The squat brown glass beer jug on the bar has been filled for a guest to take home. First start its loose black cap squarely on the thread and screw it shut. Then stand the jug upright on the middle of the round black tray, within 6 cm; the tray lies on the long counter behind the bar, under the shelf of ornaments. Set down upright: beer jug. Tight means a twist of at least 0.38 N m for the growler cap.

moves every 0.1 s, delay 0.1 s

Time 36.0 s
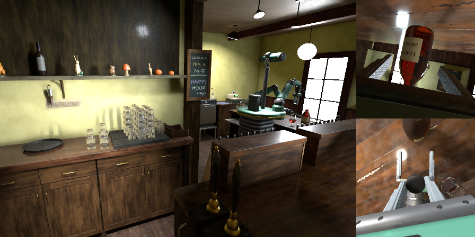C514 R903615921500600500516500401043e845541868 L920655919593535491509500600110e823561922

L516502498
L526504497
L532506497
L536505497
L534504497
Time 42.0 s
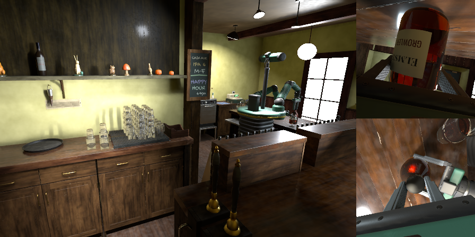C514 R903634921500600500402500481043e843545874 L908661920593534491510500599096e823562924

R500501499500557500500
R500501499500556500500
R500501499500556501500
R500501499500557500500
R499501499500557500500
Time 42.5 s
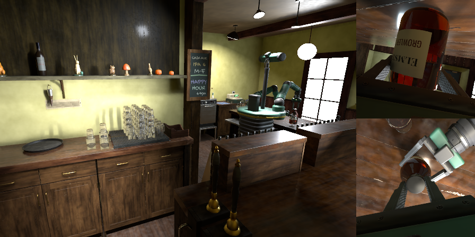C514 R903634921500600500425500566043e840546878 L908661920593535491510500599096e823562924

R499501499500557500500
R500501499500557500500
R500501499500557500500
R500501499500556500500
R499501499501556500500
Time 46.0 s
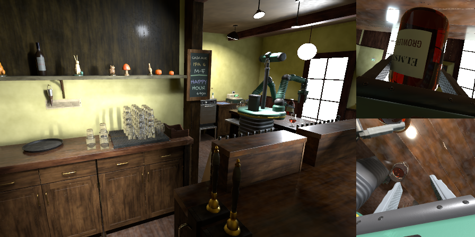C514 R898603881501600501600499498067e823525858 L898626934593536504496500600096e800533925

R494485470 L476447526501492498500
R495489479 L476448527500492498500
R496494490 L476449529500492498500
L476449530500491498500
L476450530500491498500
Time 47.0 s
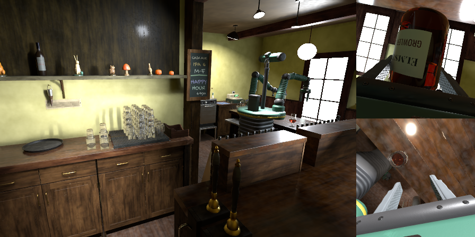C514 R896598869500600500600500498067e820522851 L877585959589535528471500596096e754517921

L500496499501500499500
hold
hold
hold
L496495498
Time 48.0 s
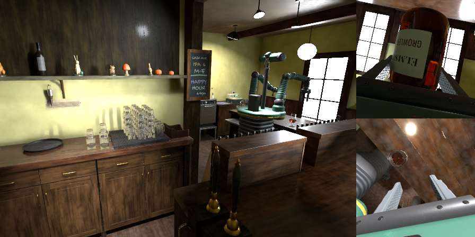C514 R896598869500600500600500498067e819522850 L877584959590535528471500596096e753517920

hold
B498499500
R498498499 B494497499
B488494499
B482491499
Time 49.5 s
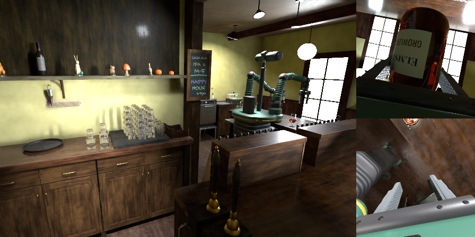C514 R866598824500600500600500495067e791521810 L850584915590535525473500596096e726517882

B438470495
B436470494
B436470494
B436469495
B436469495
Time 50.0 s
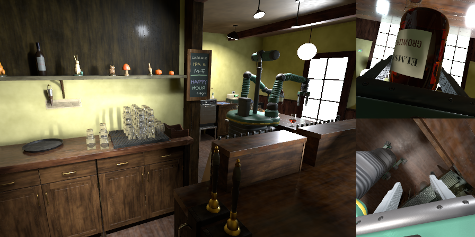C514 R842598790500600500600500493067e767522779 L828584881591535523475500597096e704517852

B437470494
B439471494
B441472495
B444473495
B447475495
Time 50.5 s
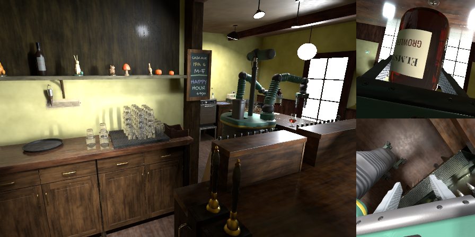C514 R818598757500600500600500491067e743522748 L806584848591535522477500597096e681517822

B450477496
B454478496
B459480496
B464483497
B468485498
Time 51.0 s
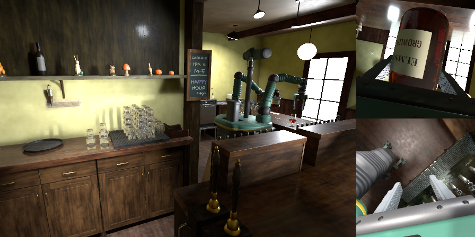C514 R800597733500600500599500490067e724522724 L789584824592535520479499598096e663517799

B474487498
B480490498
B485493498
B491496499
B496499500
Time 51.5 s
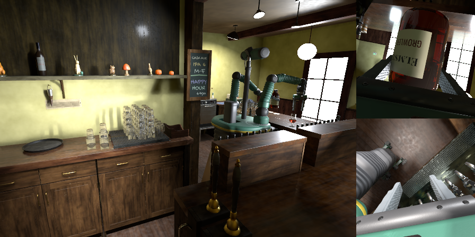C514 R791598722500600500599500489067e714522712 L781584813592535519480499598096e654517788

B497500500
B493500500
B487500500
B481500500
B475500500
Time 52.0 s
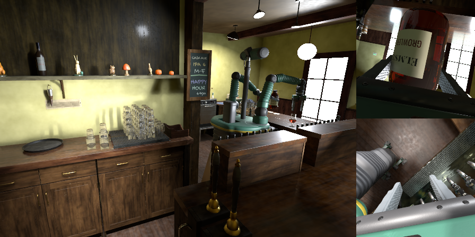C514 R789598722500600500599500489067e710522710 L778585813592535519480500598096e650517786

B470500500
B465500500
B460500500
B456500500
B452500500
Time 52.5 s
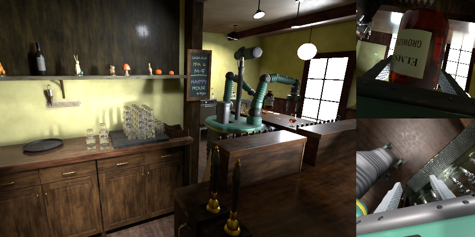C514 R770598713500600500599500489067e694521703 L760584805592535519480500598096e634517779

B448500500
B444500500
B441500499
B438500499
B435500500
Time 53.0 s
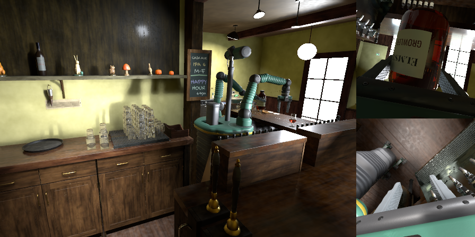C514 R742598701500600500599500489067e667521691 L731584792592535519480500598096e607517767

B433500500
B431500500
B429500500
B428500500
B428500499
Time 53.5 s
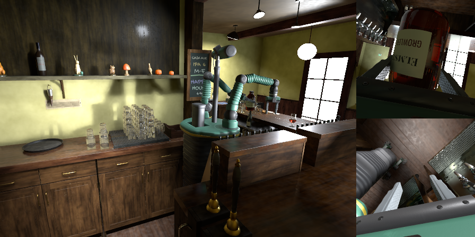C514 R707598685500600500599500489067e632522676 L696584777592535519480500598096e572517752

B428500499
B428500500
B428500500
B429500500
B431500500
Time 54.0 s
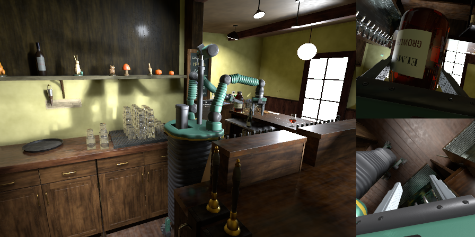C514 R670598669500600500599500489067e595522660 L659584761592535519480500598096e535517736

B433500500
B434500499
B437500499
B440500500
B444500500
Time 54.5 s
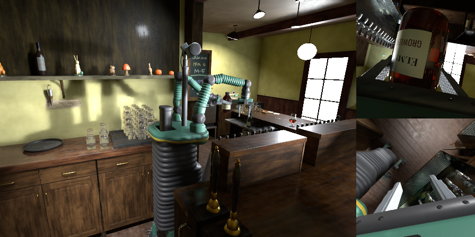C514 R636597654500600500599500488067e561522645 L625584746592535519480500598096e501517721

B447500500
B451500500
B455500500
B460500500
B464500500
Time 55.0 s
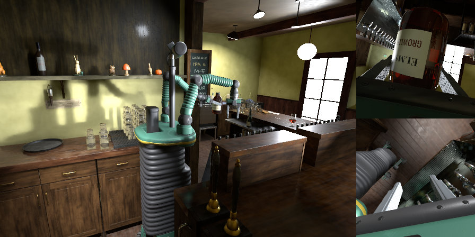C514 R610597643500600500599500488067e535522634 L600584735592535519480500598096e475517710

B469500500
B474500500
B480500500
B485500500
L500497500 B490500500
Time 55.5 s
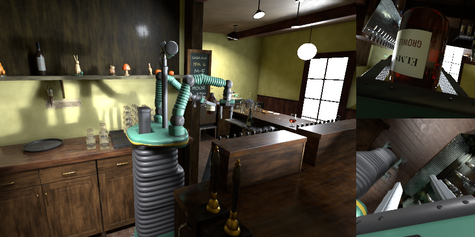C514 R596597637500600500599500488067e518522627 L586584728592535519480500598096e459517703

hold
B498500500
B494500500
B488500500
B482500500
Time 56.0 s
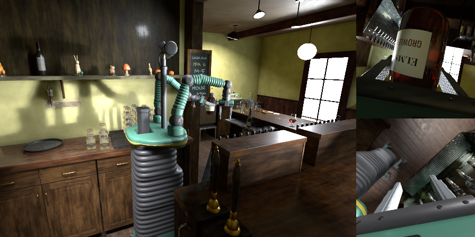C514 R595598637500600500599500488067e516522626 L585585728592535519480500598096e457517702

B477500500
B472500500
B466500499
B461500499
B457500500
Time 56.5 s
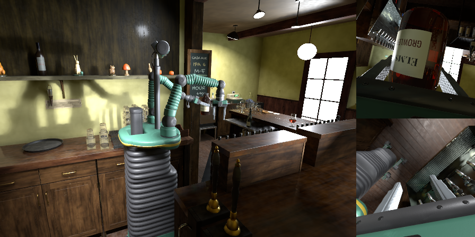C514 R579598630500600500599500488067e503521620 L569584721592535519480500598096e443517696

B453500500
B449500500
B445500500
B442500500
B438500500
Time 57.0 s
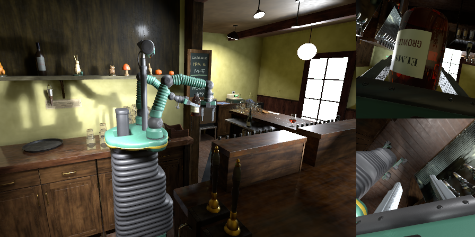C514 R554598619500600500599500488067e478521609 L544584710592535519480500598096e419517685

B435500500
B433500500
B432500500
B430500500
B429500500
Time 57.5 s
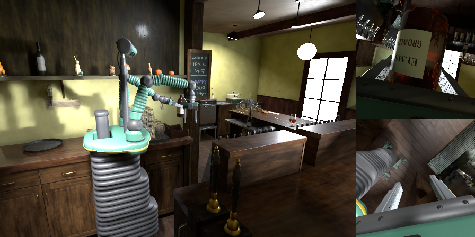C514 R520598604500600500599500488067e445522595 L510584696592535519480500598096e386517671

B428500500
B427500500
B427500500
B428500500
B430500500
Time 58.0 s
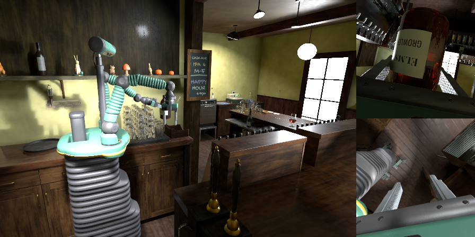C514 R482598588500600500599500488067e408522579 L472584680592535519480500598096e349517655

B431500500
B432500499
B434500499
B437500500
B440500500
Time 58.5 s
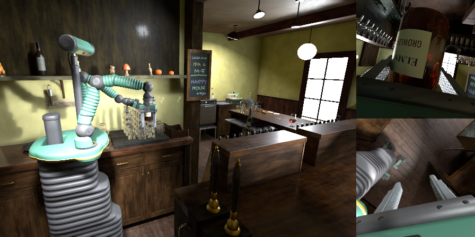C514 R447598573500600500599500488067e373522564 L438584664592535519480500598096e314517640

B443500500
B447500500
B451500500
B455500500
B459500500
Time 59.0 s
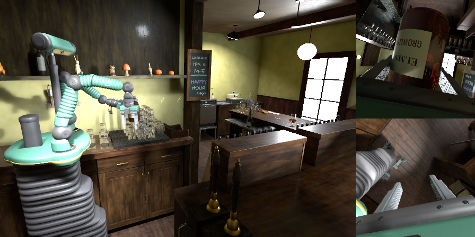C514 R420597561500600500599500488067e344522552 L410584653592535519480500598096e285517628

B464500500
B469500500
B474500500
B480500500
B485500500
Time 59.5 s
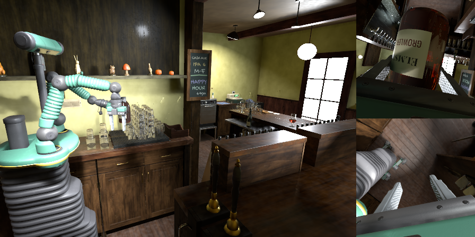C514 R403597554500600500599500488067e327522544 L393584645592535519480500598096e268517620

B490500500
hold
hold
hold
hold
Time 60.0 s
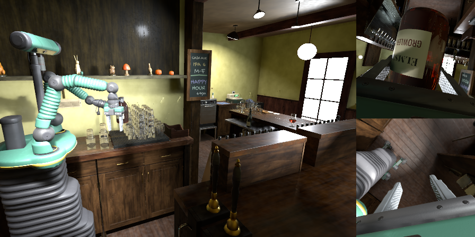C514 R400598553500600500599500488067e323522543 L391584644592535519480500598096e263517619

hold
hold
L493495507500498499500
L491496518500496499500
L488496533500493500500
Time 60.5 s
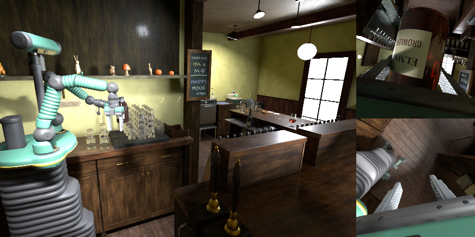C514 R400597553500600500599500488067e322522542 L390584647592534520478500598096e263517619

L484496546500490500500
L480496553500488499500
L475496555500488499500
L472496553500488500500
L470495552501487499500
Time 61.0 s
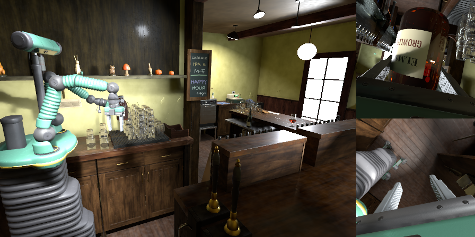C514 R401598553500600500599500488067e322522542 L380584675585535539459500591096e262517620

L467495550501487499500
L465496548500488500500
L463495547500488500500
L461495545500487499500
L458495543500487499500
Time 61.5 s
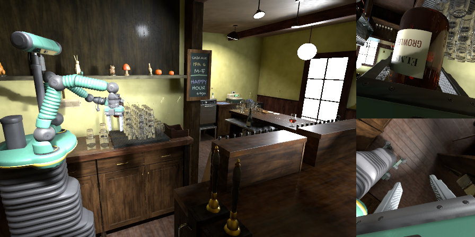C514 R400598553500600500599500488067e322522542 L363584702574535557439500579096e261517621

L457496541500488499500
L455496539501488500500
L453496537501487500500
L451495534500487500500
L450495531500488499500
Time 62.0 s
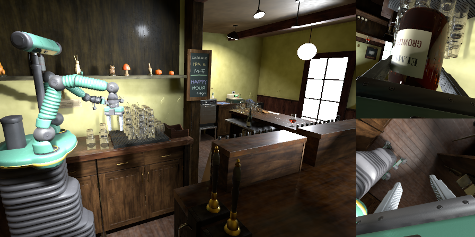C514 R400597553500600500599500488067e322522542 L342584722561535571424499565096e260517621

L448495528501488499500
L446496526501487499500
L445496524500487500500
L445496522500488500500
L444495519500488500500
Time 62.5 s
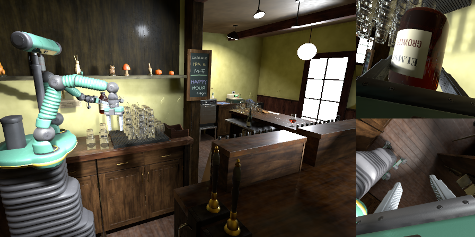C514 R400597553500600500599500488067e322522542 L315584738544535583412500547096e258517621

L442496516501487500500
L441499513501487499500
L441502510501488499500
L442505507500488500500
L442508505500488500500
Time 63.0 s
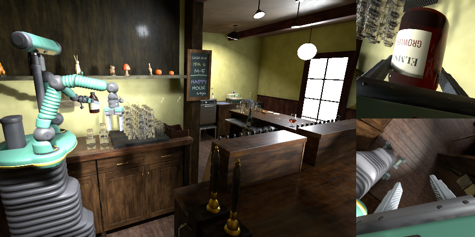C514 R400597553500600500599500488067e323522543 L285586747525534591404500526096e257517621

L442511502500488500500
L442513500500488500500
L444516497500488500500
L445519494500488500500
L446521492500489500500
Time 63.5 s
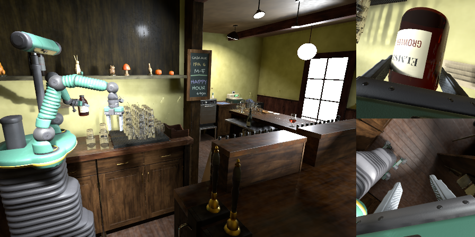C514 R400597553500600500599500488067e323522543 L255595750505535594400500505096e262518627

L447523491500489500500
L448525488500489501500
L449526486500489501500
L450527484500489500500
L451526482500489500500e506526546
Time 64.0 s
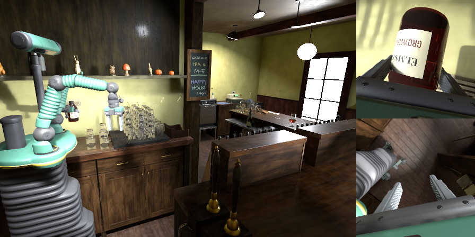C514 R400597553500600500599500488067e323522543 L225612745485535593401500484096e273526652

L452526480500489500500e500528544
L453526478500489500500e492528541
L454526476500489500500e485529537
L454526474500490500500e482530534
L455526472500490500500e478531530
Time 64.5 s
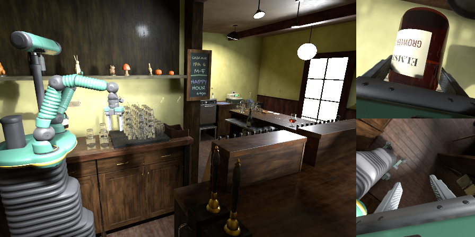C514 R400597553500600500599500488067e323522543 L200628735468534588406500466096e268542674

L457526470500489500500e476531526
L458526468499489500500e474531522
L460526468499490500500e472531518
L463525467500490500500
L466522468500490500500
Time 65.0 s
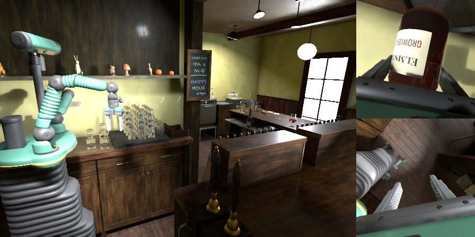C514 R400597553500600500599500488067e323522543 L180643722454535582413500451096e257555685

L474516474500493500500
L484509481500495500500
L493502489
hold
hold
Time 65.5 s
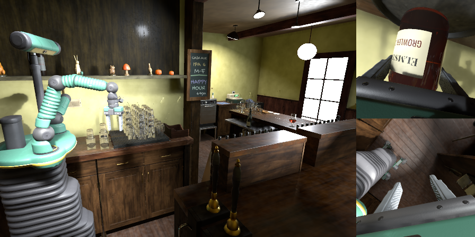C514 R400597553500600500599500488067e323522543 L169651713446535577418500442096e247566688

hold
hold
hold
hold
L502496497
